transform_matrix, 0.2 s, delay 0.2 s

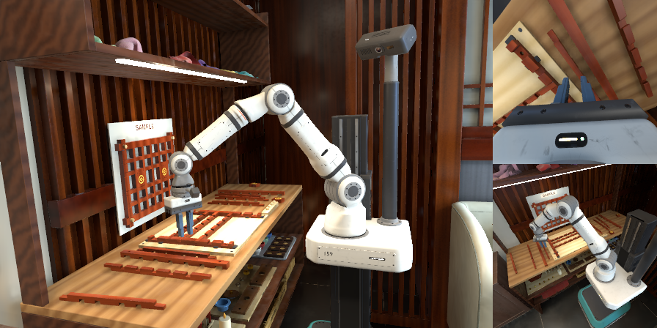R 388 -461 72, 0 0 -100, 88 -47 0, 22. Base. Camera 1335 142 455, -92 -37 -15, -37 93 -5
matrix: 0.470 0.883 0.001 0.388 0.883 -0.470 -0.003 -0.461 -0.002 0.002 -1.000 0.072; gripper: 0.022
base: 0.000 0.000 0.000

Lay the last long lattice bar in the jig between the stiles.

matrix: 0.191 0.982 0.005 0.467 0.982 -0.191 -0.003 -0.459 -0.002 0.005 -1.000 0.072
